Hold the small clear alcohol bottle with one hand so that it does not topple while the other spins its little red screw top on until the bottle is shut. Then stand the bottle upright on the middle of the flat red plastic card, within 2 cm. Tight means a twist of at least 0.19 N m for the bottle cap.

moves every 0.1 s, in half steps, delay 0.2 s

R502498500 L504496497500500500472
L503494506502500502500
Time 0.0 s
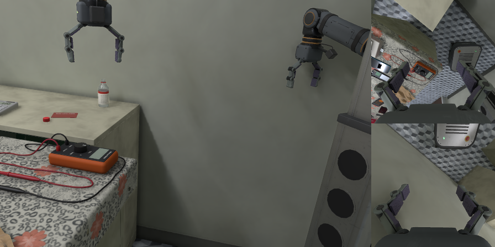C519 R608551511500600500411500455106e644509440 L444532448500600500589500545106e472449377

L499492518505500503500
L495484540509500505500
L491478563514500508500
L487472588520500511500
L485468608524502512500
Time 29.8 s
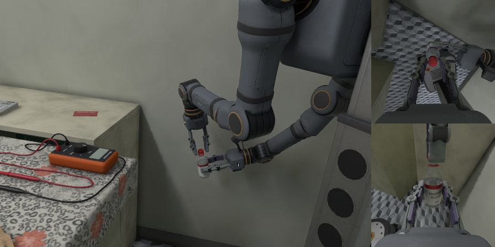C519 R529631502404526490488491599039e615552470 L523612500524596511591473532032e545554421

L500498500471382487500
L502498500471380487500
L502498498471380485500
L502498498469380485500
L500498500469382485500
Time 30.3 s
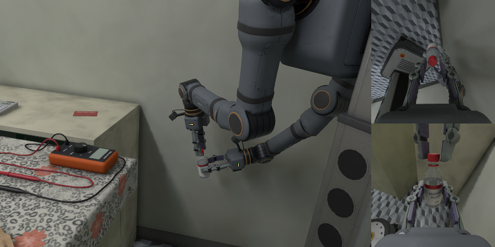C519 R529631502404526490488491599039e615552470 L523612500524596512527482595032e545555420

L500498500469382485500
L502498500471382487500
L502498498471382487500
L502498498471380487500
L500498498469380485500
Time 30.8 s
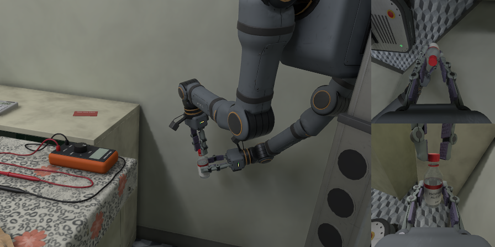C519 R529631502404526490488491599039e615552470 L523612500525596511438507578032e545554421

L500500500476404488500
L500498500486444492500
hold
L502498498
L502498498500500500478
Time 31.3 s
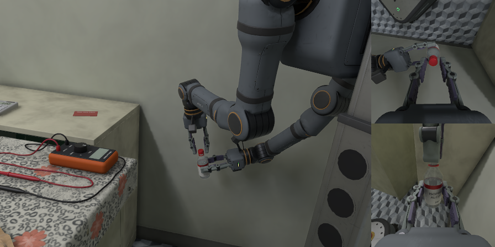C519 R529631502404526490488491599039e615552470 L523612500525596511403524508032e544555420

hold
hold
hold
hold
hold
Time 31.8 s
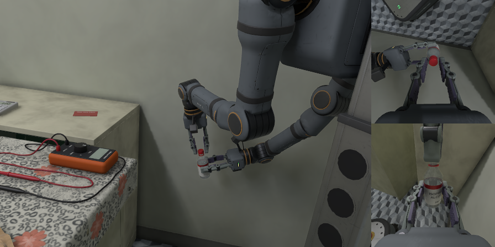C519 R529631502404526490488491599039e615552470 L523612500525596511403524506024e544555420

hold
hold
L502500500505514503500
L502500500509540506500
L502500500518570509500
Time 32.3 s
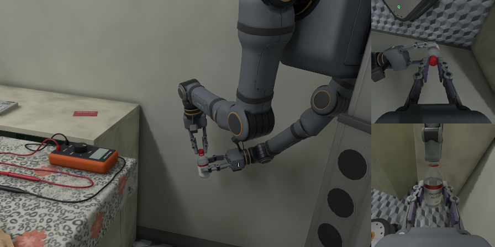C519 R529631502404526490488491599039e615552470 L523612500525596512403524506020e544555420

L502500500524594512500
L502500500529608513500
L502500500529614513500
L502500500529616513500
L502500500531616513500
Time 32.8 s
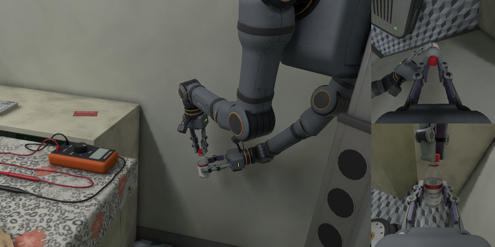C519 R529631502404526490488491599039e615552470 L523612500524596511420513559020e545555420

L500500500531616515500
L502500498531616515500
L502500500531616513500
L502500500531616513500
L500500500531616513500
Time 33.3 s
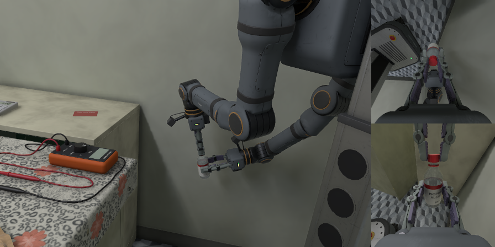C519 R529631503404526491488491599039e615552470 L523613500524596511498489599020e545554420

L502500500531616513500
L502500500531616513500
L502500500529616513500
L502500500531616513500
L502500500531618513500
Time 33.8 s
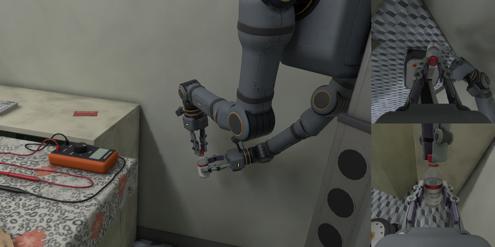C519 R529631503404526491488491599039e615552470 L523613500524596511578474557020e545555420

L502500500531618513500
L502498500529616513500
L502498500529616513500
L502500500531616513500
L502500500531616513500
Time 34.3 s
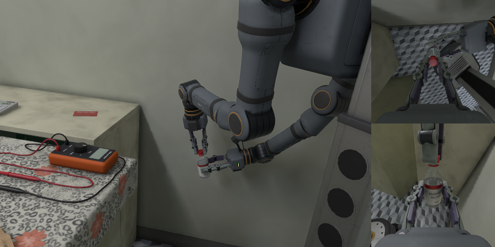C519 R529631502404526491488492599039e615552470 L523613500524596511592481466020e545555420

L502500500529616513500
L502500500529612513500
L504500499526604512500
L504500499522588510500
L502498500518570509500
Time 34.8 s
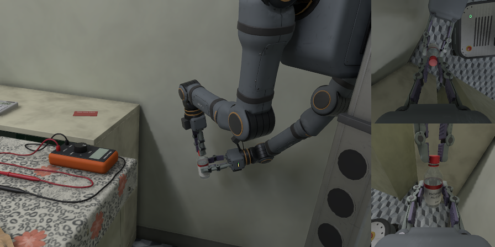C519 R529631502404526491488492599039e615552470 L523613500524596511530504405020e545554420

L502500500511548506500
hold
hold
L502498500502504500500
hold
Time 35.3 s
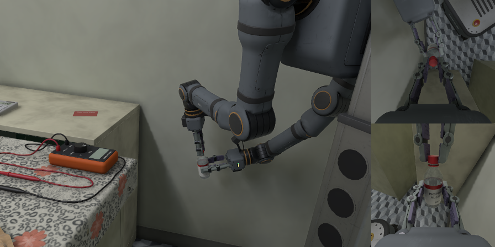C519 R529631503404526492489491599039e616552469 L523613500524596511481516403020e545554421

hold
hold
L502500500500502500512
hold
hold
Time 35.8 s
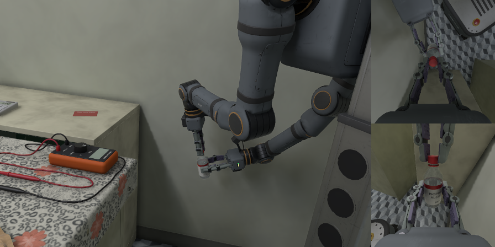C519 R529631503404526492489491599039e616552469 L523613500524596511480516403020e545554420

hold
L500498498
hold
L500498498500502498500
L500498498499502492500
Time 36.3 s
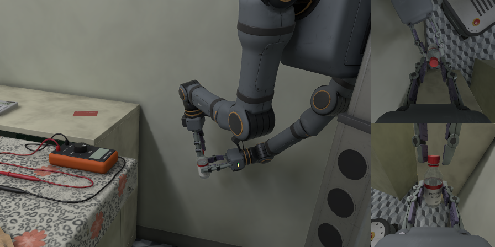C519 R529631502404526490488491599039e615552470 L523613500525596511479516404032e545554421

L500498500497504484500
L500498498495504474500
L500498500494506468500
L500498498492506465500
L500496498491506463500
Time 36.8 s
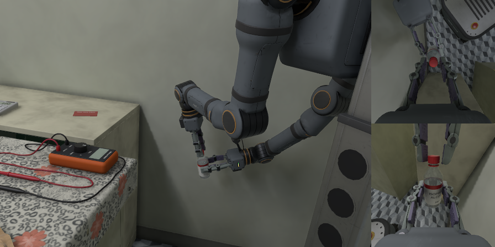C519 R529631502404526490488491599039e615552470 L523613500533594509478517404032e540554422

L500496498491506463500
L500496498494504468500
L500496498496504476500
L500496498497502484500
hold
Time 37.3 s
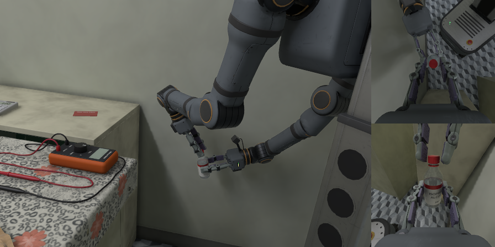C519 R529631502404526490488491599039e615552470 L523613500558581501479516404032e527552428

L502498500
hold
L502498498500500500478
L502498500
hold
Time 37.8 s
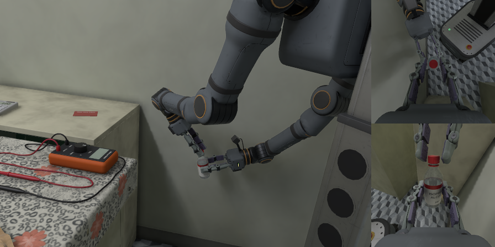C519 R529631502404526490488491599039e615552470 L523613500564577499479517404032e524551430

hold
hold
hold
hold
hold
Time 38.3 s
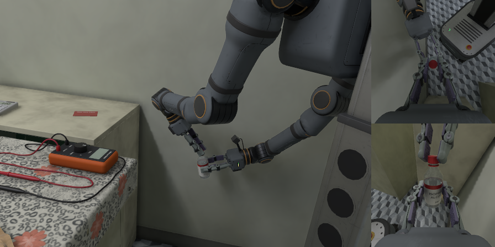C519 R529631502404526491488491599039e615552470 L523613500564577499479517404020e524550430

L502498500502506502500
L502498500505516503500
L500498500507520503500
hold
L500498498502508502500
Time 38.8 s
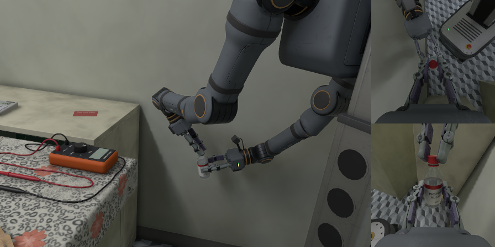C519 R529631503404526491488491599039e616552470 L523613500563578498476517405020e524550431

hold
hold
L502498500
R502496498500496500523
hold
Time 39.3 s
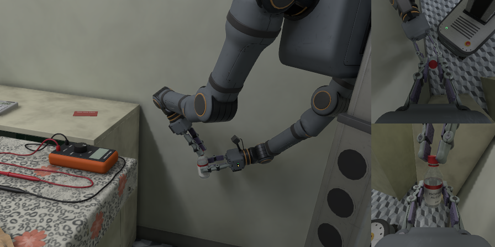C519 R529631502404526492489491599039e616552469 L523613500562578495470518406020e524550432

R502496498
hold
hold
hold
hold
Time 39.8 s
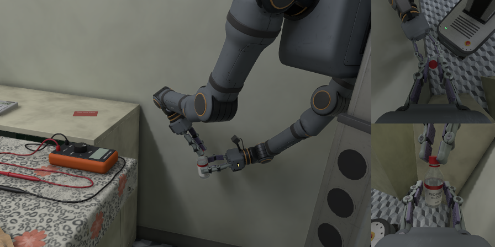C519 R529631502404526490488491599055e615552470 L523613500562578495469519407020e524550433

hold
R502498500500500500523 L495496497
L487496494
L472494491500498500500
L459494485498494500500
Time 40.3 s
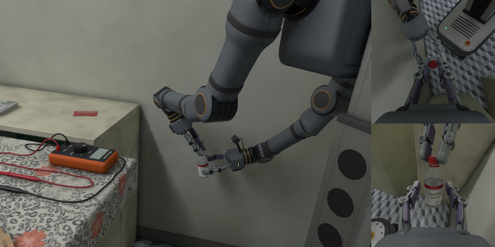C519 R529631502404526490487491599062e615551470 L523613500562578495469519407020e524550433

L444488482496486499500
L434480481494478499500
L430470484492468499500
L433460490490462500500
L440452492488458500500
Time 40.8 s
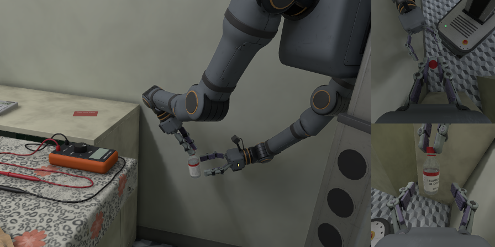C519 R529631502404526490487491599085e615551470 L513611497563578498476517404020e517549430

L445444498488456500500
L447440501490456500500
L450438503490456500500
L450438505489456498500
L452436506489456498500
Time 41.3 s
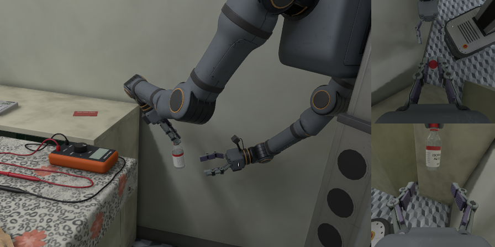C519 R529631502404526490487491599085e615551470 L498601496561579512509508401020e508548421

L453436508490456500500
L455436508490456502500
L455436510490456502500
L453436510492456499500
L451436511492456499500
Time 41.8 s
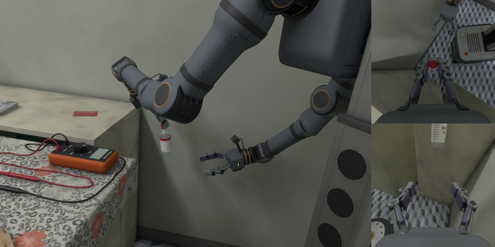C519 R529631502404526490487491599085e615551470 L487587498554580525542500409020e500544414

L451438511492456501500
L451438513492456501500
L450438515492454501500
L450438515492454501500
L448440513492454501500
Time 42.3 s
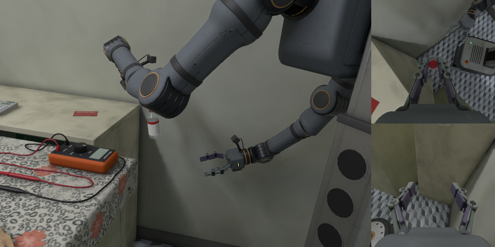C519 R529631502404526490487491599085e615551470 L475573500543583537571495430020e492539410

L446442514494456503500
L444444514494456503500
L444446516494456503500
L442450516494454503500
L438452517494454503500
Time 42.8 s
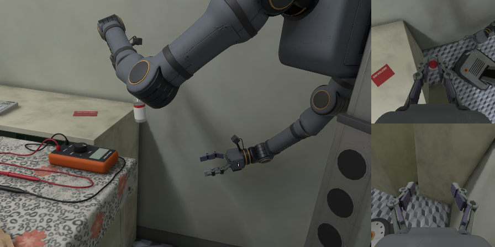C519 R529631502404526490487491599085e615551470 L463560504527585545591492459020e486534410

L436456517494454503500
L434462518494454503500
L432468518494454503500
L430476517495456505500
L428482517497456505500
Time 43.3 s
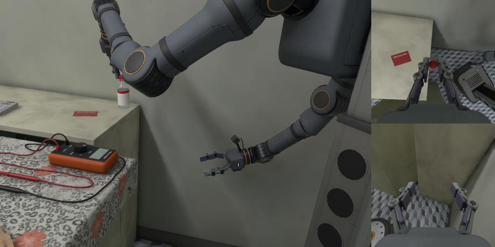C519 R529631502404526490487491599085e615551470 L448550508509588547600493495020e483529417

L426492515497454505500
L426502515497454505500
L427514513495454505500
L431522514497454507500
L437528511497456507500
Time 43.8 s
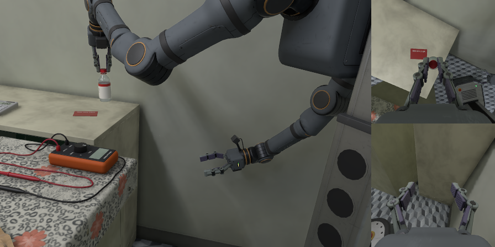C519 R529631502404526490487491599085e615551470 L431547512491590544595495530020e482525427

L445530508497462507500
L458528503497470505500
L472522503499478504500
L486512500501486504500
L496506501500494502500
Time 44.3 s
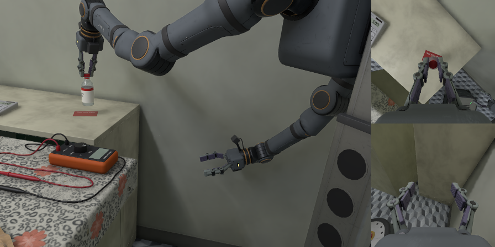C519 R529631502404526490487491599085e615551470 L416553514476590536581499559020e484522436

hold
hold
hold
hold
hold
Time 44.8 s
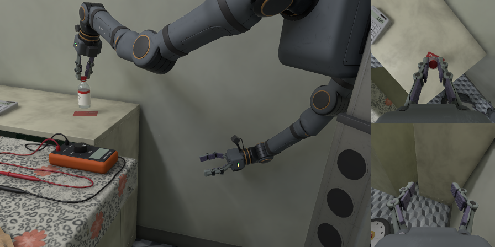C519 R529631502404526490487491599085e615551470 L414555515472590534577500564020e484522437

R502496498 L504496497
R502494498 L504494497
hold
hold
L504496499
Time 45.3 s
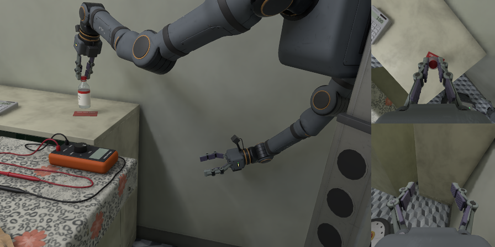C519 R529631502404526490487491599085e616552470 L414555515472590534577500563020e484522437

hold
hold
L504502499
L504510499
L504518499
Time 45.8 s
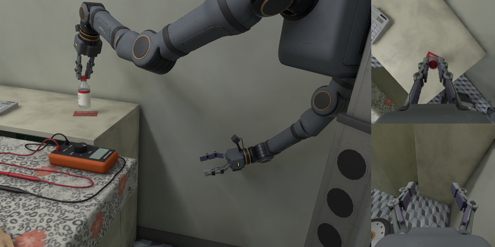C519 R529631502404526490487491599085e616552469 L414555515472590534577500563020e484522437

L504522499
L504522499
L504518499
L504512499
L502506500
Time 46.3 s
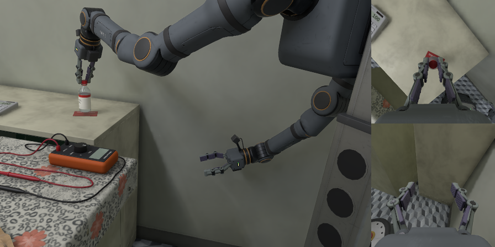C519 R529631502404526490487491599085e616552469 L414560515473590534577500563020e485523437

hold
hold
hold
L504498499500500500520
hold
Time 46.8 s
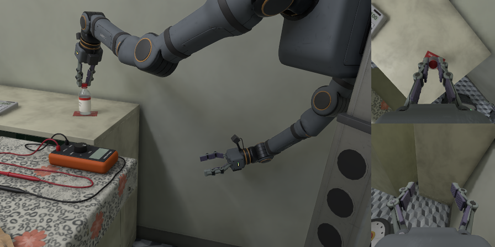C519 R529631502404526490487491599085e616552469 L414562515472590534577500563020e485523437

hold
hold
hold
hold
R502498500 L504492497
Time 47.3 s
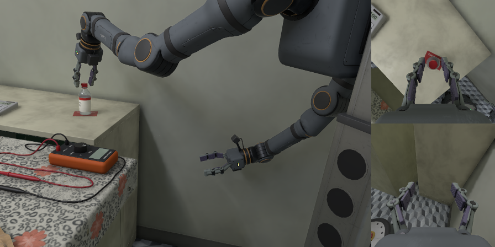C519 R529631502404526490487491599085e616552469 L414562515473590534577500563040e485523437

L505486493
L512474488
L521462480
L531450470
L542440460
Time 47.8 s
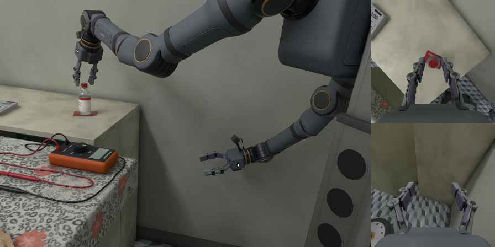C519 R529631502404526490487491599085e616552470 L415560514472590534577500563040e485524436

L550440452500500500510
L554444452
L548456459
L536468471
L521482482
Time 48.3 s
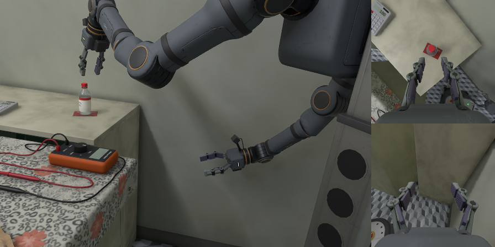C519 R529631502404526490487491599085e616552470 L424548506472589534577500564041e483528424

L513490492
hold
hold
hold
hold
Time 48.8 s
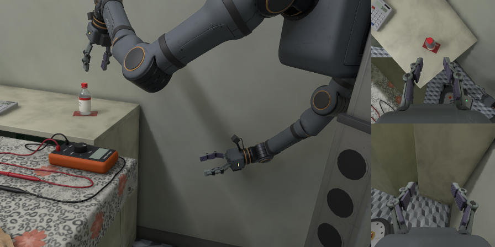C519 R529631502404526490487491599085e616552470 L429544502472590534577500563050e482528419

hold
hold
hold
hold
hold
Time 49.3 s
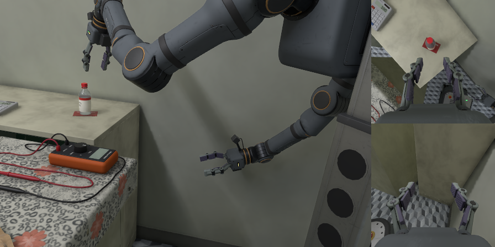C519 R529631502404526490487491599085e616552470 L429544502472590534577500563050e482528419

hold
hold
hold
hold
hold
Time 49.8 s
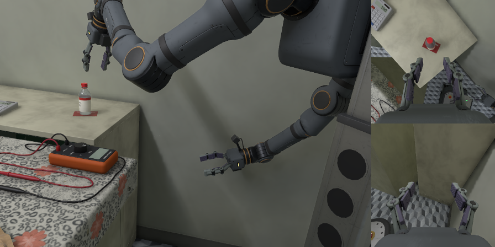C519 R529631502404526490487491599085e616552470 L429544502472590534577500563050e482528419

done
